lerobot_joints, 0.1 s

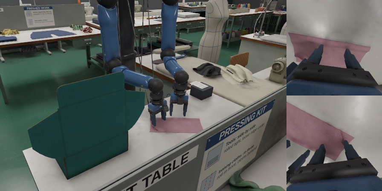R joints -13 -2 95 9 -91 -168, 413 -106 49, 0 16 -99, 1 -99 -16, 60. L joints -28 2 91 1 -88 -8, 416 35 48, 5 -4 -100, 59 81 0, 69. Torso joints 792. Base. Camera 1165 -781 724, -71 53 -46, 59 81 3
{"right_j1.pos": -12.5, "right_j2.pos": -2.3, "right_j3.pos": 95.0, "right_j4.pos": 8.9, "right_j5.pos": -90.7, "right_j6.pos": -167.8, "right_grip.pos": 64, "left_j1.pos": -27.8, "left_j2.pos": 1.5, "left_j3.pos": 90.9, "left_j4.pos": 0.8, "left_j5.pos": -88.5, "left_j6.pos": -8.1, "left_grip.pos": 73, "t1.pos": 791.8, "forward.pos": 0.0, "left.pos": 0.0, "turn_left.pos": 0.0}

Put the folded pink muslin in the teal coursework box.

{"right_j1.pos": -12.6, "right_j2.pos": -2.3, "right_j3.pos": 92.3, "right_j4.pos": 8.9, "right_j5.pos": -88.1, "right_j6.pos": -168.0, "right_grip.pos": 64, "left_j1.pos": -28.3, "left_j2.pos": 1.7, "left_j3.pos": 87.5, "left_j4.pos": 0.8, "left_j5.pos": -85.1, "left_j6.pos": -7.7, "left_grip.pos": 73, "t1.pos": 791.8, "forward.pos": 0.0, "left.pos": 0.2, "turn_left.pos": 0.0}
